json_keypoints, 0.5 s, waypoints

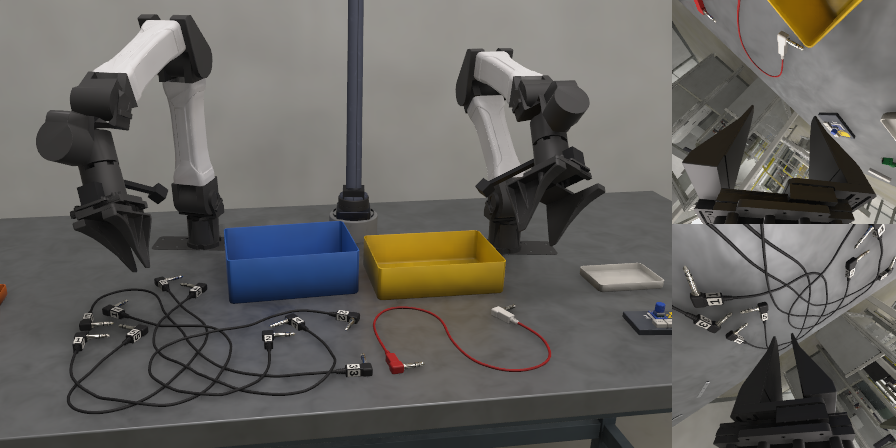R 401 -318 958, 45 30 -84, 5 93 36, 19. L 292 298 974, 75 -1 -66, -41 78 -47, 75. Camera 1325 5 1369, -94 -3 -35, -3 100 0
{"right": {"points": [347.2, -354.1, 1058.9, 400.1, -336.2, 950.9, 402.1, -299.8, 965.0]}, "left": {"points": [202.6, 299.6, 1053.4, 273.0, 335.1, 951.2, 311.7, 260.9, 996.3]}}

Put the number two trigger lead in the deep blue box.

{"right": {"points": [446.8, -281.8, 1023.4, 490.3, -296.9, 910.8, 488.5, -257.9, 911.7]}}
